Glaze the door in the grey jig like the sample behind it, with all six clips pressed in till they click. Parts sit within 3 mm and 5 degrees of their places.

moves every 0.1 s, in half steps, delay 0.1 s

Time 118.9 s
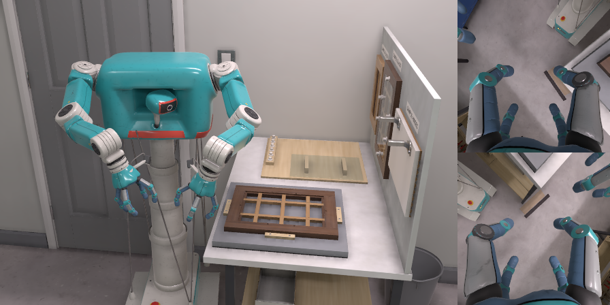C524 R443685581540592496490500401084t500451623i549500623m500549623r452500623e379640639 L482685576461592504510500600084t500549623i549500623m500451623r451500623e521643648

B493515583
B493518588
B494520595
R502498501 L502498501 B494523598
B495526599
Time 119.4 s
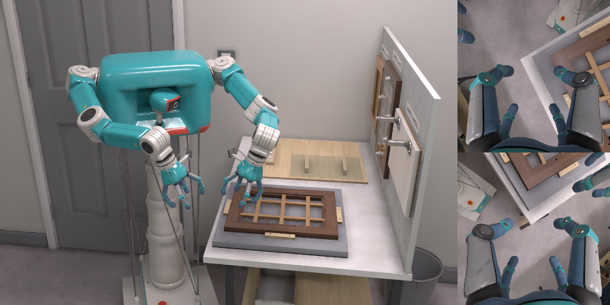C524 R479685592539592507517500402084t500451623i549500623m500549623r452500623e402640631 L518685599461592493482500598084t500549623i549500623m500451623r451500623e536643678

B496529602
R502498501 B497532598
B497535591
B496538586
B496542580
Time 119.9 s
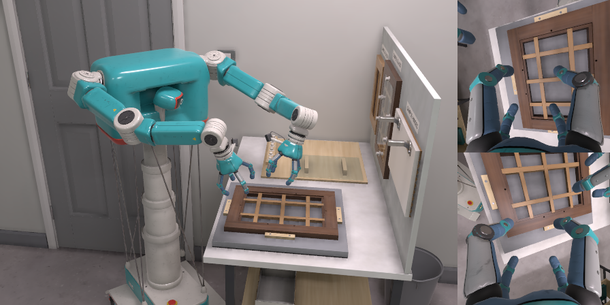C524 R519685617535592520550500413084t500451623i549500623m500549623r452500623e433640627 L552685636466592480450500587084t500549623i549500623m500451623r451500623e543643716

B496544582
B496547580
B496551565
L497496495 B496554560
R495496497 L497496497500500500500 B495556563
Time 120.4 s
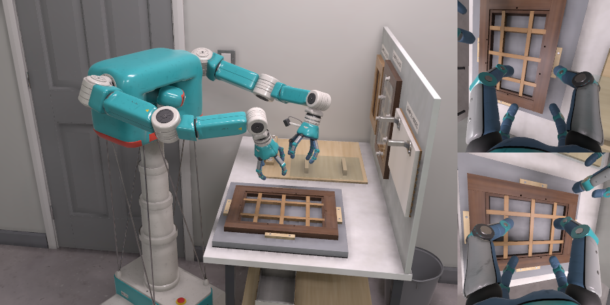C524 R544685645528592529572500431084t500451623i549500623m500549623r452500623e459640631 L571686673473592472428500569084t500549623i549500623m500451623r451500623e539643748

B495559559
B495561554
B496563552
B497566537
B496569522
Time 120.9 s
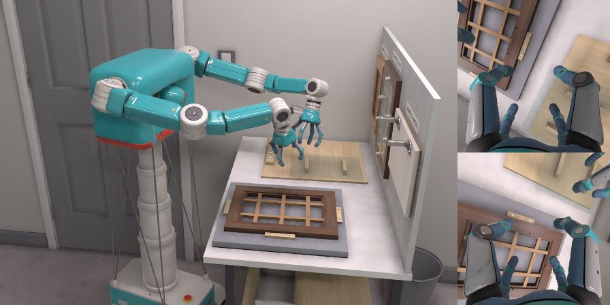C524 R560685675520592535587500451084t500451623i549500623m500549623r452500623e481640639 L579685709481592466413500549084t500549623i549500623m500451623r451500623e531643771

R499498494 L499496494 B496571515
L492492494 B494571527
B494571531
B496574513
B496575505
